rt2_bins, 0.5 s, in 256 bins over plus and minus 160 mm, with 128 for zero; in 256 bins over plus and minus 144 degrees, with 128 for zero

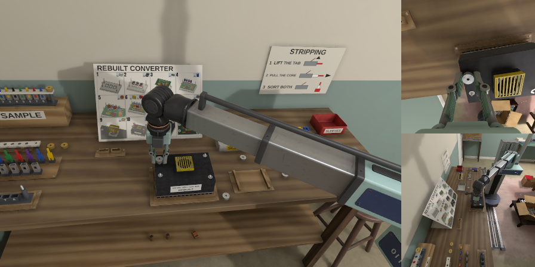R 723 -473 107, 0 0 -100, -99 12 0, 23. Base. Camera 742 155 753, -18 -74 -64, -98 15 9

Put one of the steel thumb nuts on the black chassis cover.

0 128 128 128 128 128 71 255 128 128 128
